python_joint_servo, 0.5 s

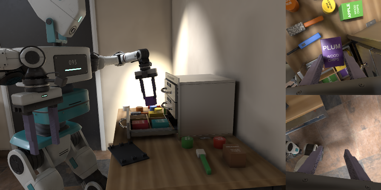R joints 127 79 -121 130 -81 91 50, 329 -331 159, 0 0 -100, -2 -100 0, 63. L joints 75 93 -67 127 -90 90 -44, 347 406 157, 13 2 -99, 97 21 13, 55. Torso joints 289. Base. Camera 849 -724 417, -43 88 -20, 90 43 -4
right.servo_j([2.224, 1.386, -2.104, 2.263, -1.416, 1.584, 0.865])
right.gripper.move(0.063)
left.servo_j([1.313, 1.624, -1.176, 2.210, -1.566, 1.571, -0.764])
left.gripper.move(0.055)
torso.move(0.289)
base.move(0.000, 0.000, 0.000)

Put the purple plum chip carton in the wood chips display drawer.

right.servo_j([2.195, 1.389, -2.078, 2.265, -1.423, 1.585, 0.866])
left.servo_j([1.371, 1.256, -1.225, 2.257, -1.652, 1.700, -1.229])
left.gripper.move(0.051)
torso.move(0.291)
